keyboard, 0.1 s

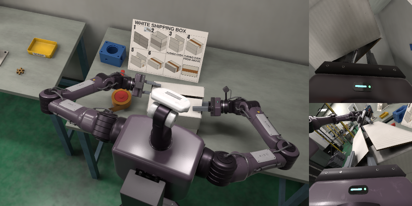R 233 1421 909, -98 17 10, 17 50 85, 34. L 52 1420 1004, 98 17 -10, 18 -53 83, 35. Base. Camera 1639, 2 84 55, 100 -3 0

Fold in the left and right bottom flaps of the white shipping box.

R> r2 s2 z17 L> r1 w1 z16
